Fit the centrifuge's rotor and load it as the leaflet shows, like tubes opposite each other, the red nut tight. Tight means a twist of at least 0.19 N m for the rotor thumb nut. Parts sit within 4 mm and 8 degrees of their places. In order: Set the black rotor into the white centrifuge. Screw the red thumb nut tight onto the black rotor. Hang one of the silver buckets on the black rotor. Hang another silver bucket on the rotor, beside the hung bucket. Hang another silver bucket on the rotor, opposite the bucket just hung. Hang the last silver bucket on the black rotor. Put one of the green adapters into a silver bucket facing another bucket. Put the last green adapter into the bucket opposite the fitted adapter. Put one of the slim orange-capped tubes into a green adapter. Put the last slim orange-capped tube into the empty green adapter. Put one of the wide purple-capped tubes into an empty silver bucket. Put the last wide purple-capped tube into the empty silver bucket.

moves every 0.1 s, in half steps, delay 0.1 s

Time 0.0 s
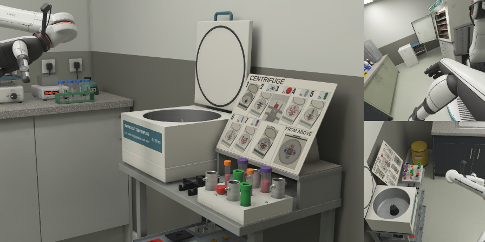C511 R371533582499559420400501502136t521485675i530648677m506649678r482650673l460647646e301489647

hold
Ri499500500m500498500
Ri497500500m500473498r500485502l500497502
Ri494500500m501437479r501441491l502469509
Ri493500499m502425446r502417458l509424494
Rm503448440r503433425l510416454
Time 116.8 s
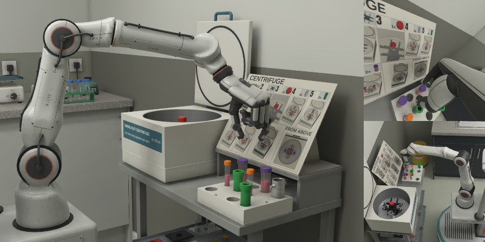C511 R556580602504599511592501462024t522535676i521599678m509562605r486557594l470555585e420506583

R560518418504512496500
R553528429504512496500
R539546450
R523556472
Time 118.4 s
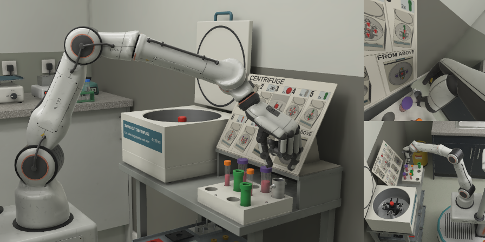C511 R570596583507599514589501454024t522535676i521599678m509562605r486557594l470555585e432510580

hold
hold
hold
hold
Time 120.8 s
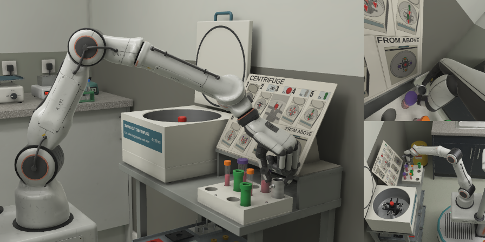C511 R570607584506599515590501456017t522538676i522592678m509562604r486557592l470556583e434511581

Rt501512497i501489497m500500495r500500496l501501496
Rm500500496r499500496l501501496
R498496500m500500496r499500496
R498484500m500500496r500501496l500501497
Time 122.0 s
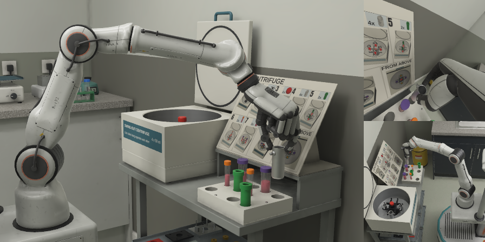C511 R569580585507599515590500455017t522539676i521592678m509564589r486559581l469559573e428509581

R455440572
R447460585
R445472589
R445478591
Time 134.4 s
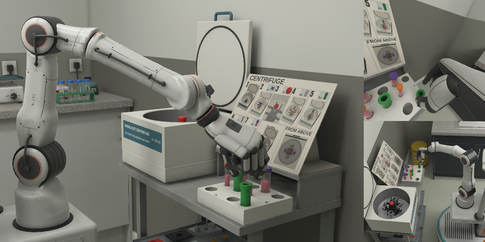C511 R544597566515593534590501457025t521534676i522599678m509561605r486557593l470555585e406504577

R496526502
R498530500t500502500i500497500
R498528500t500504500i500495500
R498520500i500495500
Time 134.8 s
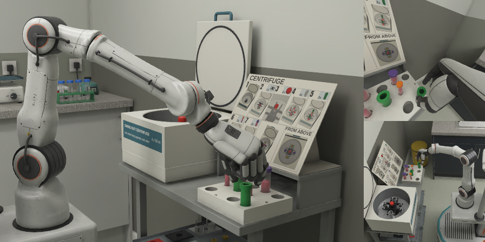C511 R543602566516593534590501456025t521534676i522599678m509561605r486557593l470555585e408504576

Rt500503501i500494500
R500502500t500503501i500494500
Rt500504500i500494500
Rt500502499i500498499
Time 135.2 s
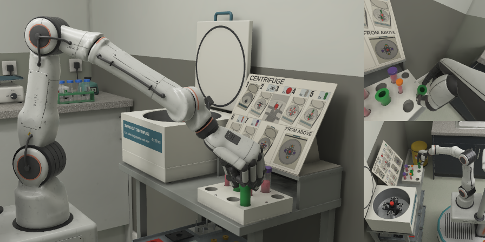C511 R543605566516593534590501456017t521538677i522592679m509561605r486557593l470555585e409504576

Rt500507498i500494498m500500499r500500499l500501499
Rt501511497i501489497m500500495r500500496l501500496
Rt501514497i502487497r500500496l501501496
Rt501513497m500500495r500500496l501501496
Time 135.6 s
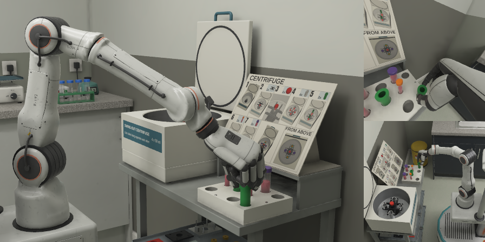C511 R543605566516593534590501456015t521539676i522591678m509562603r486557592l470556583e409504576

Rm500500496r500500496l501501496
Rm500500496r500500496
Rm500500496r500501496l500501497
R498486500m500500496r499501496l500501497
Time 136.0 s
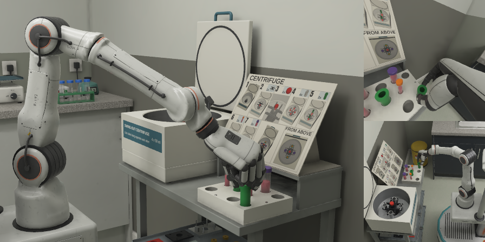C511 R543605566516593534590501456015t522540676i522590678m509562597r486557586l470557578e409504576

R498470500m500500496r499501496l500501497
R498444500m500500496l500501497
R498424504m500501497r500502498
R496408516m500501497r500502498l500501498
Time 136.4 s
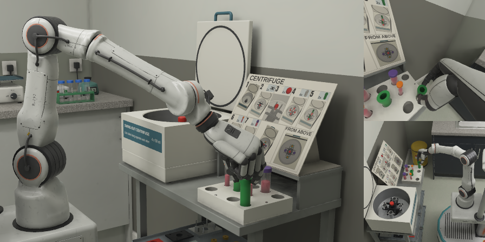C511 R543599566516593534590501456015t522540676i522590678m509562592r486558582l469558574e406504577

R493402533
R486414559m500501499r499502499
R482434583
R480452597
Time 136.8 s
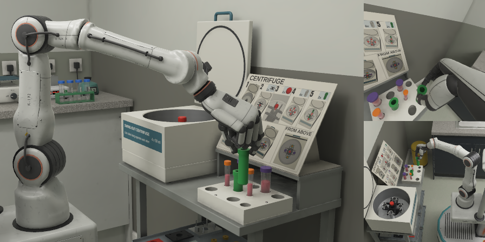C511 R542579573516593534590500456016t522540676i522590678m509563589r486560580l469559572e398503579

R480460602
R480464602
R478462604
R478464604
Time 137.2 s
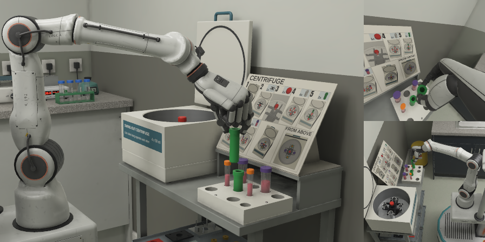C511 R538570595516593533590500456016t522540676i522590678m509564589r485561580l469559572e392503578

R478464604502496502500
R480464602
R480464602
R480466604
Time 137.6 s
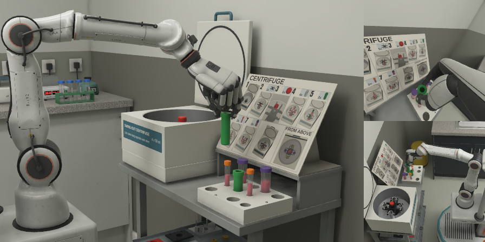C511 R533562618516593533590500457016t522540676i522590678m509564589r485561580l469559572e391503577

R480466602
R478468604
R477470606
R477478606
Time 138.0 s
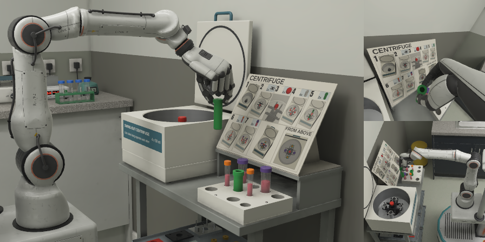C511 R529555641516593533590500457016t522540676i522590678m509564589r485561580l469559572e396503578

R478482604
R477486606502496500500
R477488608
R477494608
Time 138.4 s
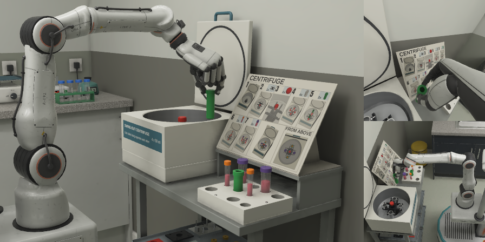C511 R524551665516593533590500457016t522540676i522590678m509564589r485561580l469559572e404503585

R475500608
R475504606
R475504606
R477506606
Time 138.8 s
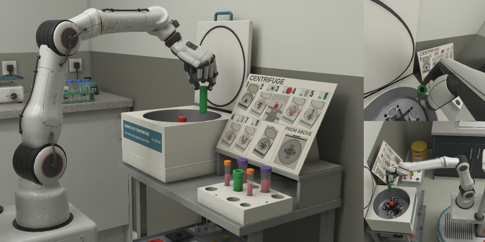C511 R519551689515593533591500458016t522540676i522590678m509564589r485561580l469559572e412506597

R478510602502496500500
R482528581
R487544553
R493544525
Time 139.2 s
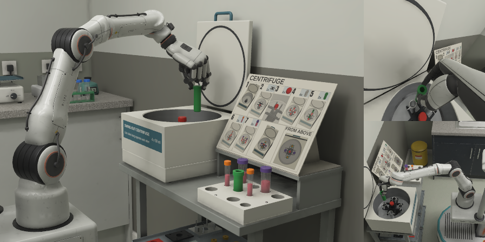C511 R515555710515593533591500459016t522540676i522590678m509564589r485561580l469559572e417512611

R497534508
R500520496
R500510496502500500500
R498502496
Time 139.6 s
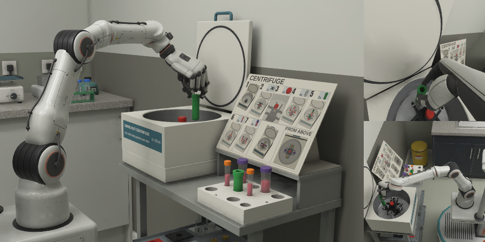C511 R514563714515593534591501459016t522540676i522590678m509564589r485561580l469559572e418512613

R498500496
hold
hold
hold
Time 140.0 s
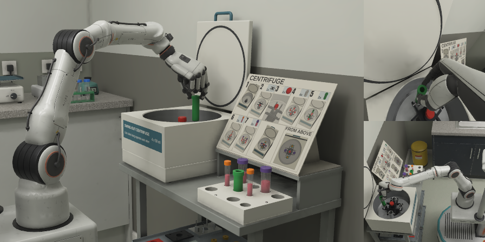C511 R514564714515593534591501459016t522540676i522590678m509564589r485561580l469559572e417512612

hold
R499496494
hold
hold
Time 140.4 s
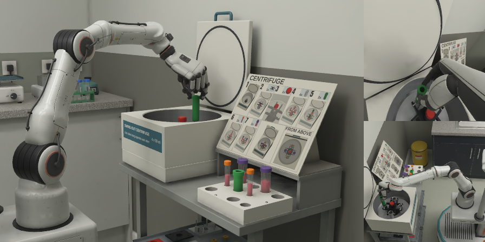C511 R514564714515593534591501459016t522540676i522590678m509564589r485561580l469559572e417512612

R500498496
hold
hold
hold
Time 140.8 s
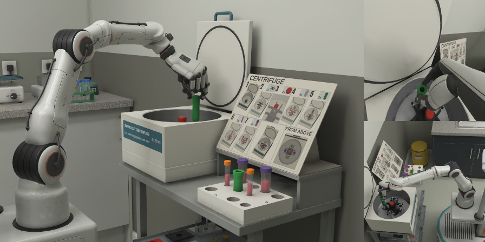C511 R514564714515593534591501459016t522540676i522590678m509564589r485561580l469559572e417512612

hold
hold
hold
hold
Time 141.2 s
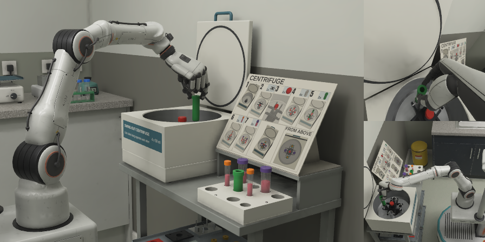C511 R514564714515593534591501459016t522540676i522590678m509564589r485561580l469559572e417512612

hold
hold
hold
hold
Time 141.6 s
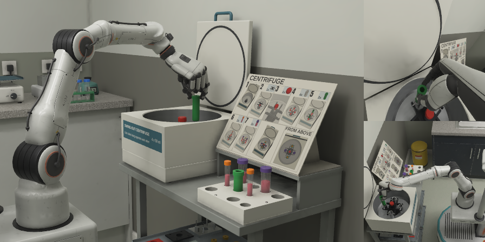C511 R514564714515593534591501459016t522540676i522590678m509564589r485561580l469559572e417512612

hold
R500508496
R502518496500500498500
R502526496
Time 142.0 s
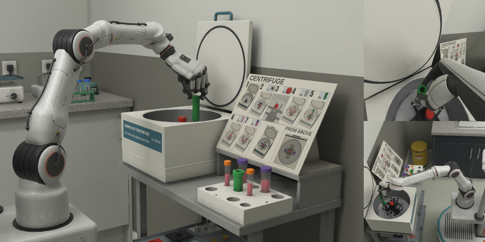C511 R514564714515593534591501459016t522540676i522590678m509564589r485561580l469559572e417512612

R500526498
R498536498
R498548498
R498558496
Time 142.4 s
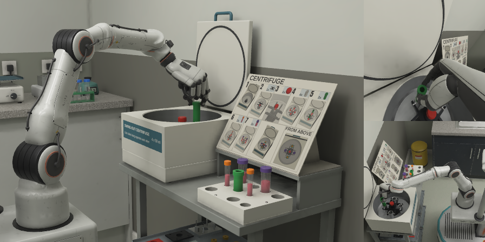C511 R514571714515593534591500459016t522540676i522590678m509564589r485561580l469559572e417512612

R498562496
R500554496
R500540496
R501526494500504500500
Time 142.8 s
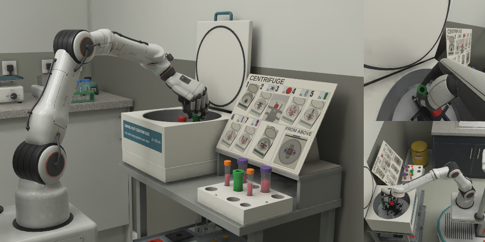C511 R514584714515593534591500459016t522540676i522590678m509564589r485561580l469559572e418512613

R501516494500506500500
R498508496
hold
hold
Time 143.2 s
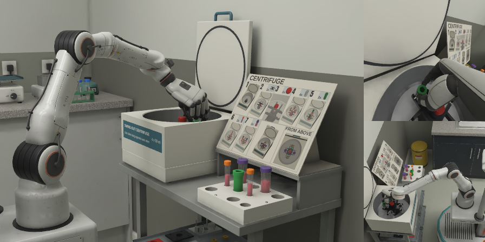C511 R515589713516593534590500457016t522540676i522590678m509564589r485561580l469559572e418513614

R500498498
hold
hold
hold
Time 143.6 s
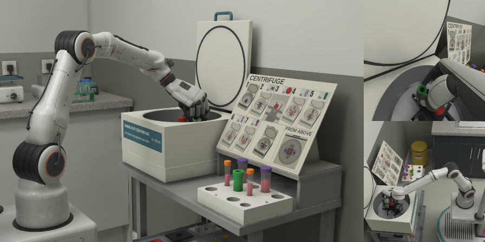C511 R515589713516593534590500457016t522540676i522590678m509564589r485561580l469559572e418513614

hold
hold
hold
Rt501512497
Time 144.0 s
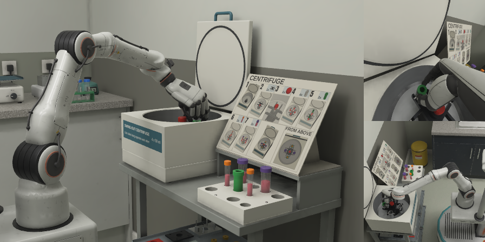C511 R515589713516593534590500457016t522540676i522590678m509564589r485561580l469559572e418513614

Rt500506499i500494499
Rt500499500i500501500
hold
Rt500498500i500501500
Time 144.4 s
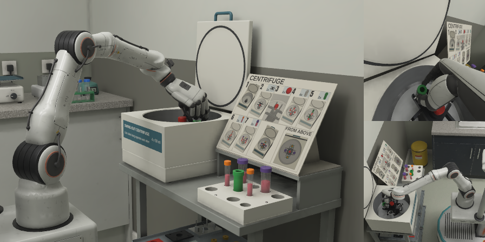C511 R515589713516593534590500457018t522539677i522592679m509564589r485561580l469559572e418513614

Rt500498500i500502500
Rt500497500i500503500
Rt500495500i500507500m500500503r500498505l500499502
Rt500497500i500505500m500497510l501497508
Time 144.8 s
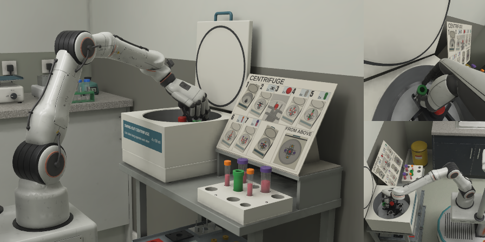C511 R515589713516593534590500457021t522536677i522594678m509564589r485561580l469559572e418513614

Rt500499500m500498512r501496506l501498505
Rm499499510r500498507l502497505
R498488498m499501506r500499506l501498504
R498476498m500500503r500501505
